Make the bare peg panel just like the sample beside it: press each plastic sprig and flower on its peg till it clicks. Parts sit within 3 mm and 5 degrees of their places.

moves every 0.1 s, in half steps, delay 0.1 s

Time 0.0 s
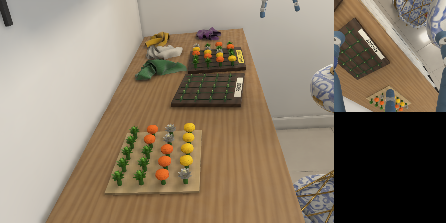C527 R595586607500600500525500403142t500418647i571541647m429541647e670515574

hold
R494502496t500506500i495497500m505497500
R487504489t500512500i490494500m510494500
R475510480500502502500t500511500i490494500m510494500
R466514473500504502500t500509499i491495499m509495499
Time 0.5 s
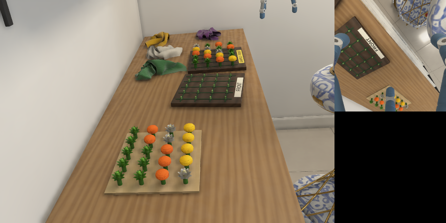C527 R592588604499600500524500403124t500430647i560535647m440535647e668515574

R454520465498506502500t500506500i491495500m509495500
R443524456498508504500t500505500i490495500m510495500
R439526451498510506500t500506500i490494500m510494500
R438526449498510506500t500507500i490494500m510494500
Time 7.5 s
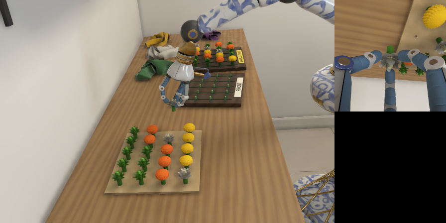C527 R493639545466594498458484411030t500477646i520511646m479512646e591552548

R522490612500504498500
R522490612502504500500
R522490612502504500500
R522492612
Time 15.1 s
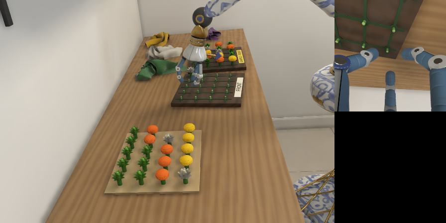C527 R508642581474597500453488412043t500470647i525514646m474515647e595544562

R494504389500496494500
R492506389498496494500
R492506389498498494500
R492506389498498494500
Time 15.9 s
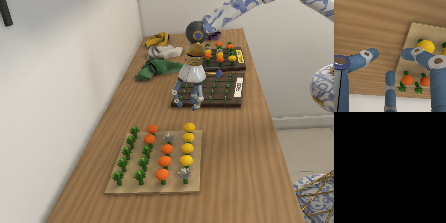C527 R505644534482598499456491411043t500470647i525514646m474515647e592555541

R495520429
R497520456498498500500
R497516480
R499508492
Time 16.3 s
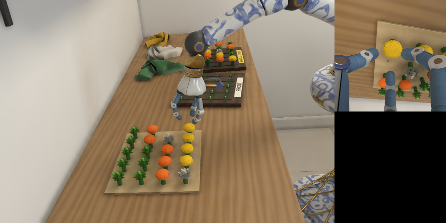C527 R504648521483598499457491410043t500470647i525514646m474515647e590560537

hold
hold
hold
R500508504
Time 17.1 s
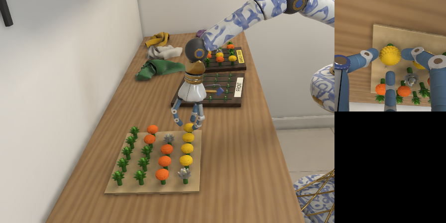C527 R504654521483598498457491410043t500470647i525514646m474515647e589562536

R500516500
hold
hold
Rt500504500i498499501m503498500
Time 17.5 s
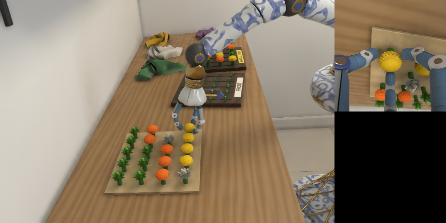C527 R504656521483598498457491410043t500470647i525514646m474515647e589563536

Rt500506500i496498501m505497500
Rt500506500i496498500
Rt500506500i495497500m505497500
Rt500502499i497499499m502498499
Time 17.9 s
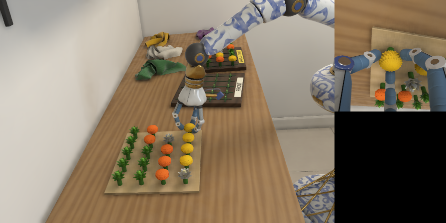C527 R504656521482598498457491410035t500476647i522513647m478513647e589563536

Rt500505498i493496497m506496497
Rt500508496i489494495m511494495
Rt500510496i488493494m513493494
Ri489493495
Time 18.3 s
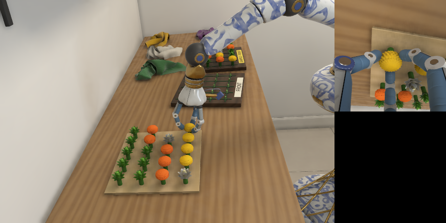C527 R504656521483598498457491410032t500477647i521512647m479512647e589563536

R502490500m512493495
R502478500e508492495
R500466502
R500456506
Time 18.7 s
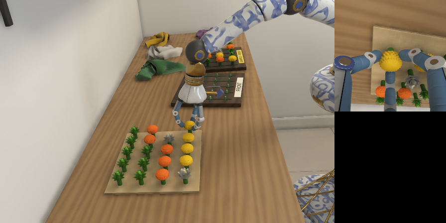C527 R504652521482598498457491410032t500477647i521512647m479512646e590562536

R502446532
R504444560500502500500
R504454587
R503470602
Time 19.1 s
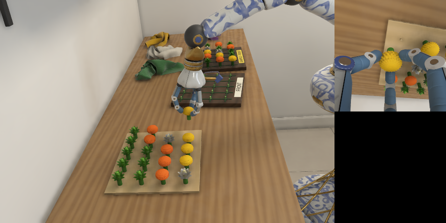C527 R504641532482598498456490411032t500477647i521512647m479512646e592553542

R504482611502502500500
R504488613502504500500
R504490613500504498500
R504492613500504498500
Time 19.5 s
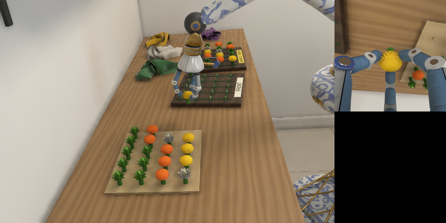C527 R505639556482598499454491412032t500477647i521512647m479512646e593548553

R504492613500504500500
R506492613502504500500e497494544
R506496613502504500500e495498544
R504498613500504500500e492504550
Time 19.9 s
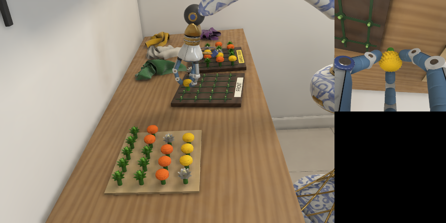C527 R506637580482598500452491413032t500477647i521512647m479512646e592547563

R504498613500504500500
R504500613
R504500613502504500500
R506504613
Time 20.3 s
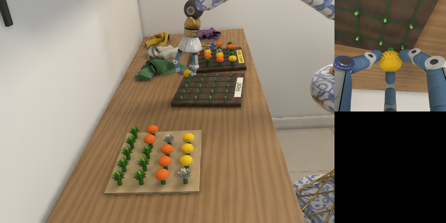C527 R507637603482598500450491414032t500477647i521512647m479512646e591549575

R504506613500504500500
R504510611
R503522598
R504532579
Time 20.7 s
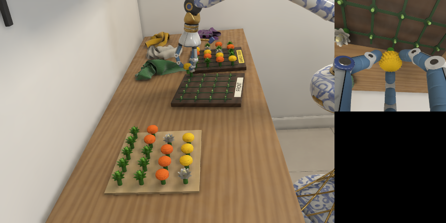C527 R508640626483598500448491415032t500477647i521512647m479512646e588557589

R502534548
R500530524
R499518508
hold
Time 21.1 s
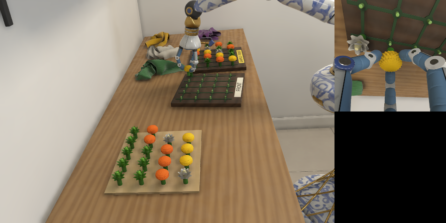C527 R509646633483598500448491415032t500477647i521512647m479512646e587561593

hold
hold
R500508498
R502516498
R502520498
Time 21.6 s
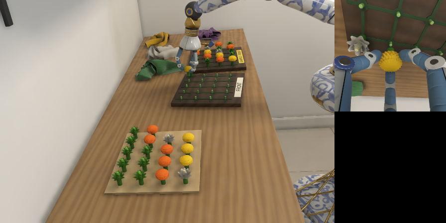C527 R509647633482598501448491415032t500477647i521512647m479512646e587562593

R500516500
R500514500
R500514500
hold
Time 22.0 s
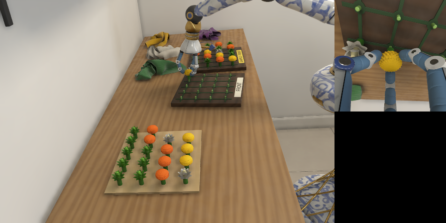C527 R509651633482598501448491415032t500477647i521512647m479512646e586563593

hold
hold
R500516500t500511495i487492494m514493494
R500532500t500518492i479487489m522488489
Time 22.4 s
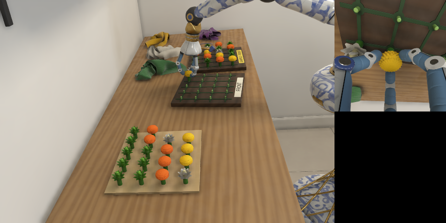C527 R509651633482598501448491415032t500477647i521512647m479512646e586564593

R500528500t500520490i477486486m524487486
Rt500519491i476486486m524486486
R500506498i477486487
R500490498
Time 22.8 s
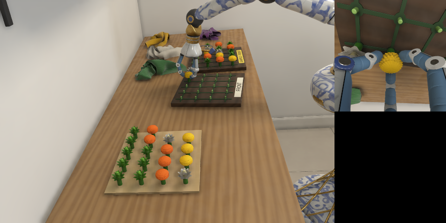C527 R509653633482598501448491415031t500478646i520513645m479513646e586564594

R500488498
hold
hold
Rt500510496i487493494m513493494
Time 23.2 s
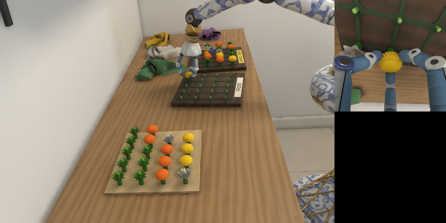C527 R509653633483598501448491415031t500477646i520512646m479513646e586564594

Rt500501500i499500500m501500500
Rt500499500i501500500m499500500
Rt500499500i501501500m499501500
Rt500499499i501501499m499501499
Rt500498499i502501499m498501499
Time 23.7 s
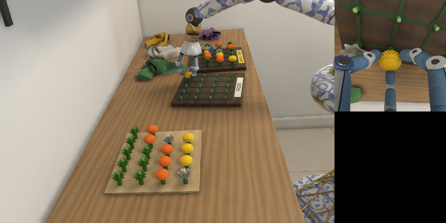C527 R509652633482598501448491415036t500474646i522513646m477514646e586563593

Rt500498499i502501500m498501500
hold
R500490500t500498500
R500476500t500498501i501501501
R501458490e505480484
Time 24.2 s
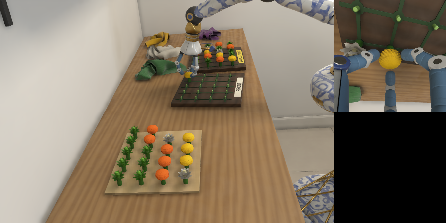C527 R509650633482598501448491415040t500472646i524514646m476514646e587562593

R500442474i501500500m499500500
R498442448500498502500i501500500
R498458418500492502500
R495474399500488502500
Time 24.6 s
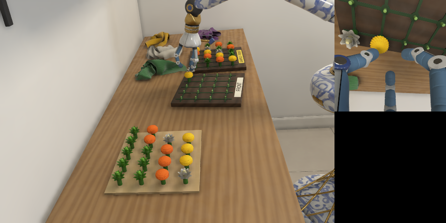C527 R508639622481598500450490414042t500471647i525515647m475514646e589554586

R494488393498486502500
R494496393498486502500
R494500391498484502500
R494500391500482504500
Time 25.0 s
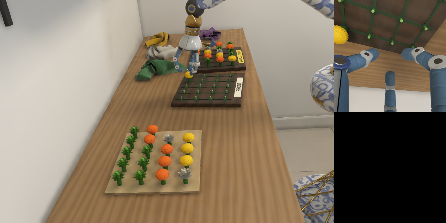C527 R507637599479598497460489409042t500471647i525515647m475514646e592548576

R496500391500482504500
R496500391498482504500e507490452
R494500391498482504500
R494500393498482504500
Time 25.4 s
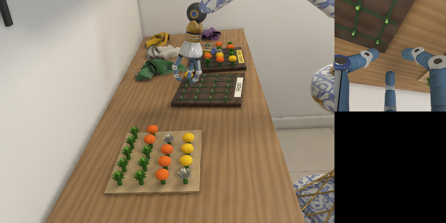C527 R505637576476597494473488405042t500471647i525515647m475514646e594545566

R496500393498482504500
R494500393500484502500
R494500393500486502500
R495500397498488504500
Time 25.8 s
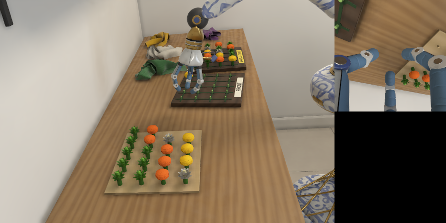C527 R504638554476597491484487402042t500471647i525515647m475514646e594545557

R497500410498490504500
R495498429500492502500
R496498450
R498500472
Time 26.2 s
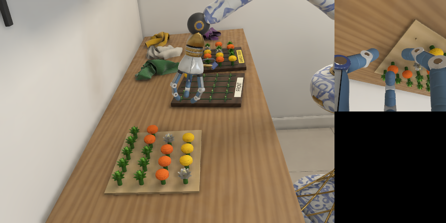C527 R503637538475596489490486401042t500471647i525515647m475514646e594547551

R501500490
hold
R500500500500498500500
hold
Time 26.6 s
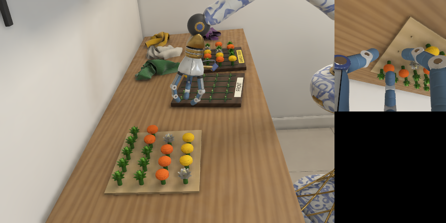C527 R503638536475596489491486401042t500471647i525515647m475514646e594547551

hold
B501502498
B505509493
B510520486
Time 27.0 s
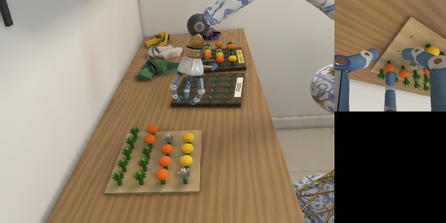C527 R502637537475596489490486401042t500471647i525515647m475514646e594547550

B515530479
B520539473
B524546467
B528552462
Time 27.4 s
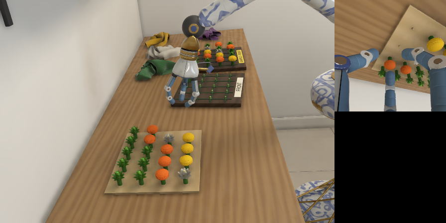C527 R496638532474596491483486402042t500471647i525515647m475514646e588547539

B531557459
B532560457
B532560457
B531558458
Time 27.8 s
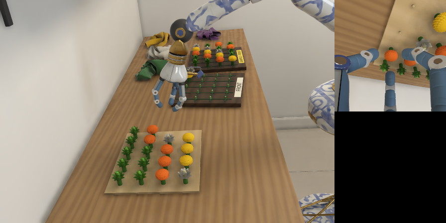C527 R484638527473596495469486406042t500471647i525515647m475514646e578547523

B530555460
B527550464
B523544470
B518535475
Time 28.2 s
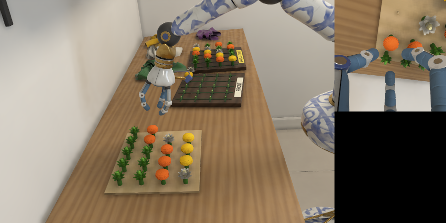C527 R476638524473596497461486409042t500471647i525515647m475514646e567547510

B513526482
B507515489
hold
hold
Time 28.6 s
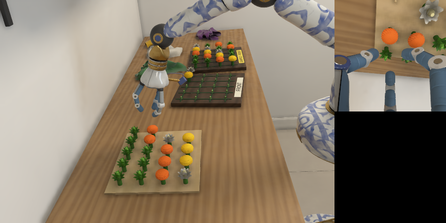C527 R472638523473596498458486410042t500471647i525515647m475514646e563547506

hold
hold
hold
hold
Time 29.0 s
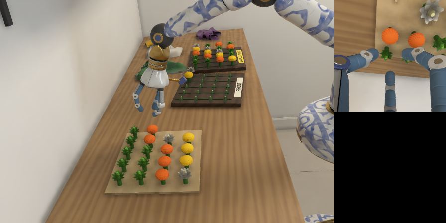C527 R473638524472596498458486410042t500471647i525515647m475514646e563547506

R500512502
R498524502
R498538504
R498544504
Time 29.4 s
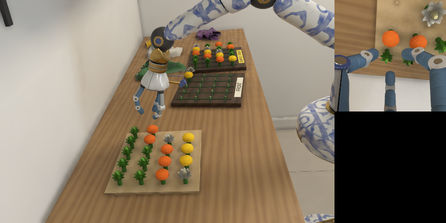C527 R472642524473596498458486410042t500471647i525515647m475514646e562549506

R498540502
R498526500498500502500
R500512500
R502504502500500500500
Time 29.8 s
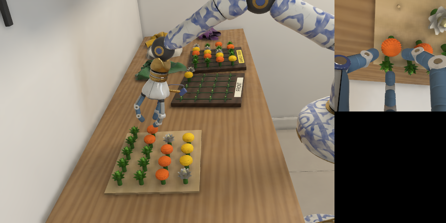C527 R472649524472596497458485411042t500471647i525515647m475514646e560552507

hold
hold
R500508498
R502518496
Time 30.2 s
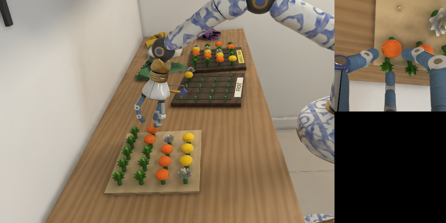C527 R472650524472596498458486410042t500471647i525515647m475514646e560552507

R502526496
R502528498
R502524500
R500516500
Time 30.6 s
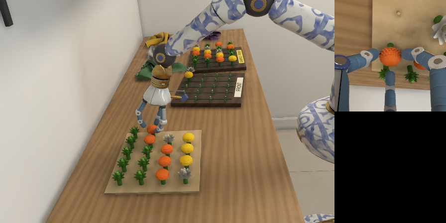C527 R472655524472596498458486410042t500471647i525515647m475514646e559554507

R500508500
hold
hold
Rt500503500i498499500m502499500
Rt500505500i496497500m504498500
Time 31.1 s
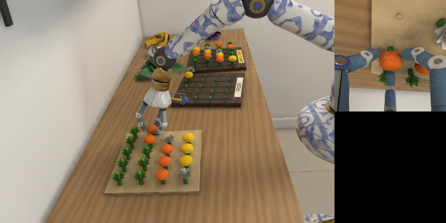C527 R472656524472596498458486410042t500471647i525515647m475514646e558555508

Rt500505500
Rt500505500i496497500m504498500
Rt500505500i495498500m504498500
Rt500502499i497498499m502498499
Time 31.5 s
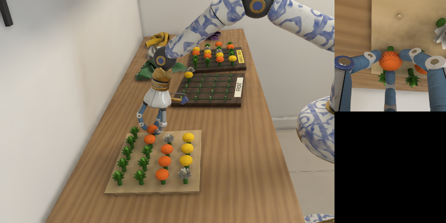C527 R472656524472596498458486410033t500476647i522512647m478513647e558555508

Rt500505497i493496496m507496497
Rt500508496i489493494m511494495
R500498500
R500488500
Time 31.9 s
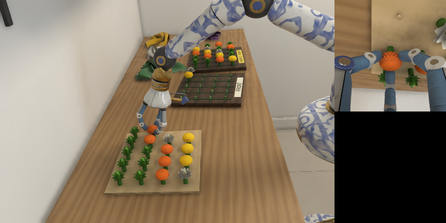C527 R472656524472596498458486410031t500477646i520512646m479512646e558555508

R500478500
R502466500
R504458506
R510448529
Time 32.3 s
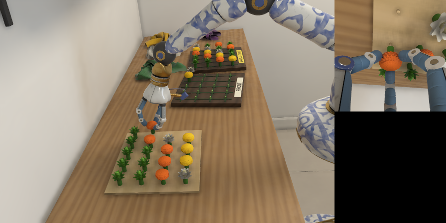C527 R473649524472596498458486410031t500477646i520512646m479512646e560551507

R520444556500502500500
R528454582
R533470597500502500500
R534482605500502500500
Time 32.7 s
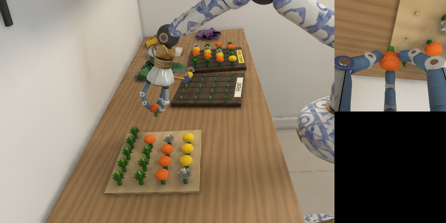C527 R478640540472596498457486411031t500477646i520512646m479512646e565546515

R536486607500504502500e517494543
R538490607500504502500e517498543
R538492605502504500500
R536494607502504500500
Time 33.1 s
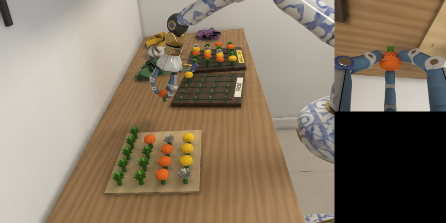C527 R487637565471596500454486412031t500477646i520512646m479512646e569546525

R536494607500504502500
R536498607500504502500
R536500607502504502500
R536500605502504500500
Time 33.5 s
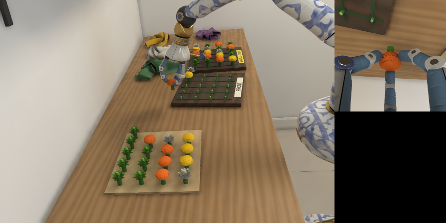C527 R495637588470595500452485413031t500477646i520512646m479512646e572549537

R538502607500504500500
R538506607500504502500
R536512605502504502500i491493496m511495495
R531520591
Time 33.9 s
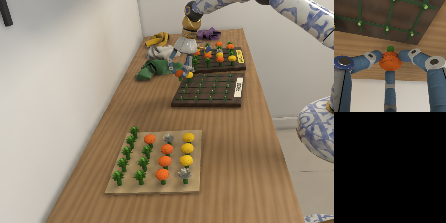C527 R502638607469595501450485415031t500477646i520512646m479512646e575558549

R525532574
R515536547
R508530523
R502516506
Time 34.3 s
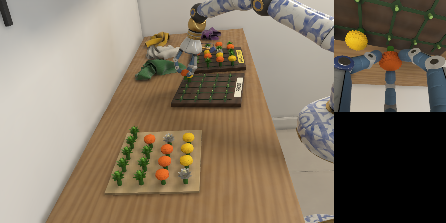C527 R505645618469595501450485415031t500477646i521511646m480512646e576567556

R500506502
hold
hold
R502506498
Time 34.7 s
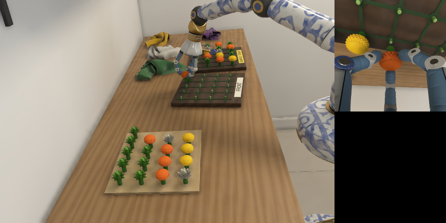C527 R505646618469595502450485415031t500477646i521511646m480512646e576567557

R504516498
R502518498i490495496m509494496
R502516500
R500514500
